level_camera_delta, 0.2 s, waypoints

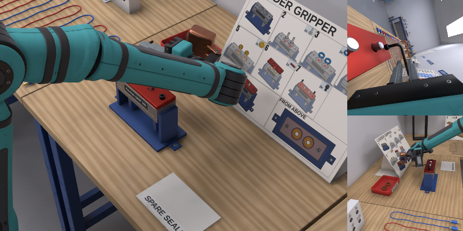R -69 803 1048, -81 3 58, 3 -100 9, 16. Camera 956, 0 70 72, 100 0 0

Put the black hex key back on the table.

R500500500501500503500
